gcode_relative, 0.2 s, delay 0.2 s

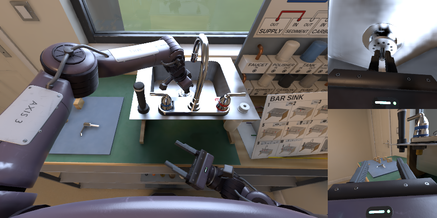R 290 -34 184, 46 86 19, 88 -47 0, 66. L 631 -113 136, 21 -36 -91, 87 50 0, 13. Base. Head 0 53. Camera 129 -2 646, 60 0 -80, 0 -100 0

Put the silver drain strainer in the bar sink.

T2 G91 G1 X0.3 Y0.9 Z-9.9 A0.0 B0.0 C0.0 S0.4
